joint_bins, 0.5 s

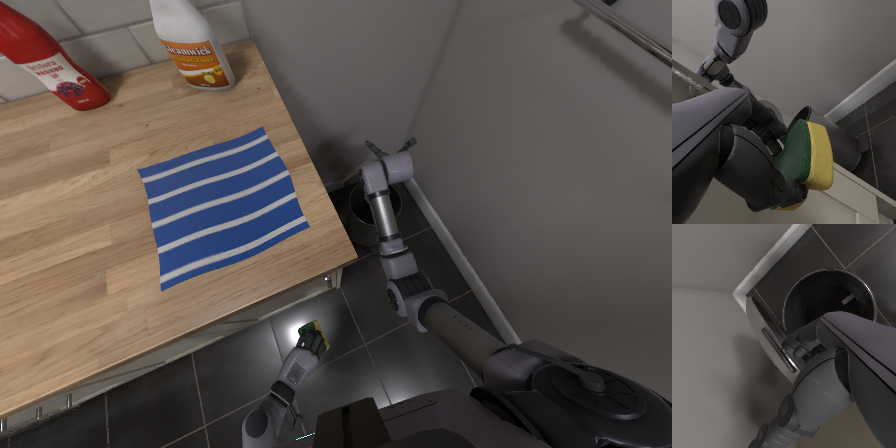R joints 23 -4 87 -10 -73 156, 662 -278 634, 92 19 -34, -24 -41 -88, 96, tips 15 -12 123, 26 106 124, 5 106 125, -16 106 122, -40 102 103. L joints -59 -7 129 74 -46 -116, 148 78 498, 51 -24 -83, -40 78 -47, 40, tips 15 -18 125, 23 -73 126, 5 -73 126, -12 -64 122, -32 -65 109. Torso joints 265. Base. Camera 214 -15 1272, 35 -10 -93, -27 -96 0

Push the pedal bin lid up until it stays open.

170 127 66 125 146 135 255 128 128 128 128 128 128 128 128 128 128 128 128 128 128 128 128 128 128 128 128 128 66 128 128 128 128 128 128 128 128 128 128 128 128 128 128 128 128 128 128 128
